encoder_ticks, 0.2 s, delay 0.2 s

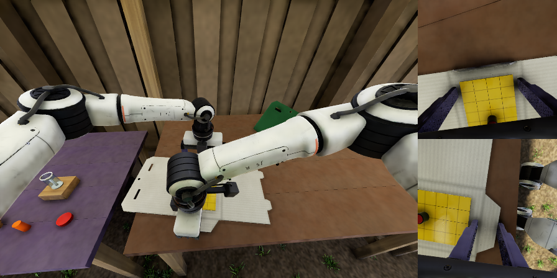R joints 100 -3 -105 107 -89 73 15, 303 73 15, 7 0 -100, -100 -7 -7, 40. L joints 95 20 -105 81 -84 77 -117, 513 87 15, 1 0 -100, 7 -100 0, 126. Torso joints 291. Base. Head 9 40. Camera 150 13 470, 76 11 -64, 15 -99 0
3184,2016,849,3262,1040,2880,2214,40,3126,2276,852,2968,1097,2928,722,126,291,0,0,2048,2146,2503

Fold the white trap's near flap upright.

3202,2022,866,3270,1047,2893,2218,38,3109,2272,843,2961,1091,2913,721,126,290,0,0,2048,2146,2503
